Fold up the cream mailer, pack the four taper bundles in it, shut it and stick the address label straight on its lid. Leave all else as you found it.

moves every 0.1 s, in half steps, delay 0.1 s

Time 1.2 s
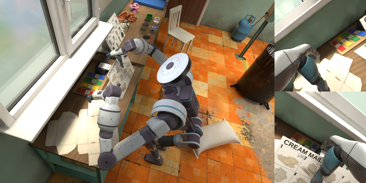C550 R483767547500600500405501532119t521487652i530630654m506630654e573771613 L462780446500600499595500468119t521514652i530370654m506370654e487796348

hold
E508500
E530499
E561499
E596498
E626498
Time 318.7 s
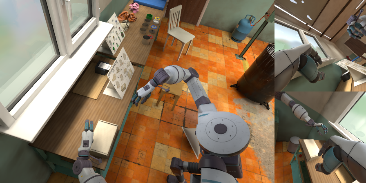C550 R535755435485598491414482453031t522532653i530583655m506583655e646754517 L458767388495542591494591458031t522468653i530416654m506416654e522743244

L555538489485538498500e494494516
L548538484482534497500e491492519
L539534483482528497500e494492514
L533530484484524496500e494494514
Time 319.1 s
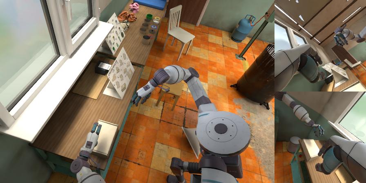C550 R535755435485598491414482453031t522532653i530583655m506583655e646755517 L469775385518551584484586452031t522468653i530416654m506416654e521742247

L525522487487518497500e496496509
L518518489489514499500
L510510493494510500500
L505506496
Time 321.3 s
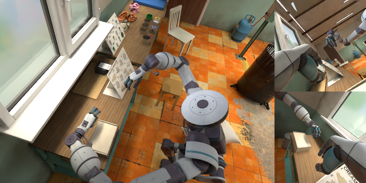C550 R518755476485598491414482453031t522532653i530583655m506583655e628754561 L458780423530557576479582447031t522468653i530416654m506416654e503741292

B531460500
B530462499
B529463499
B527465500
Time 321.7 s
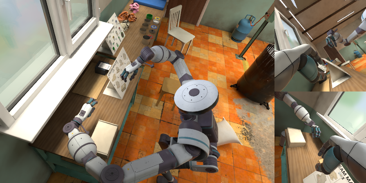C550 R511755495485598491414482453031t522532653i530583655m506583655e621754579 L451780442530557576479582447031t522468653i530416654m506416654e495741311

B525468500
B523471500
B520475500
B517478500
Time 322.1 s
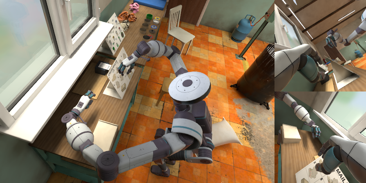C550 R505755510485598491414482453031t522532653i530583655m506583655e615754594 L445780457530557576479582447031t522468653i530416654m506416654e489741325

B513483500
B510487500
B506492500
hold
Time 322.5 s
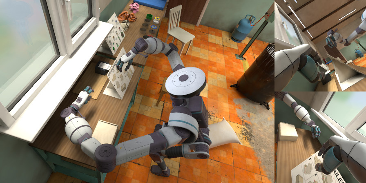C550 R502755518485598491414482453031t522532653i530583655m506583655e613754600 L442780465530557576479582447031t522468653i530416654m506416654e486741332

hold
hold
L507510538
L512522580502500499500
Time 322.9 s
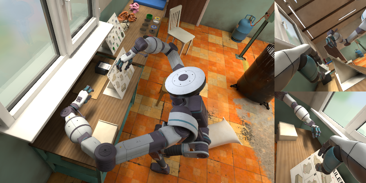C550 R502755518485598491414482453031t522532653i530583655m506583655e613754600 L442780465529557576479582447031t522468653i530416654m506416654e486742333

L518530607
L515528604e475524574
L516524601502498499500e480518574
L516524599504498499500e482524576
